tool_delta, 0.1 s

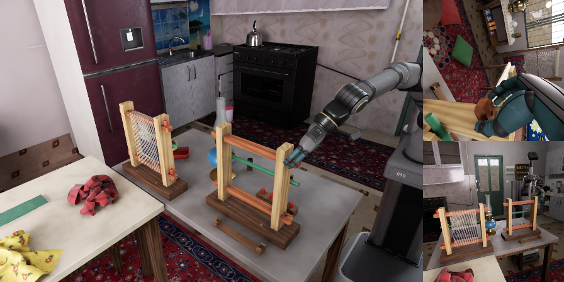R 215 430 672, -37 87 34, -68 -1 -73, 39, tips 13 13 105, 18 65 106, 3 64 105. Base. Camera 1532, -2 47 88, 100 4 0

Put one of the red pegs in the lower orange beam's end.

R500500500500500500503t500499500i500502500m500502500 B500500500
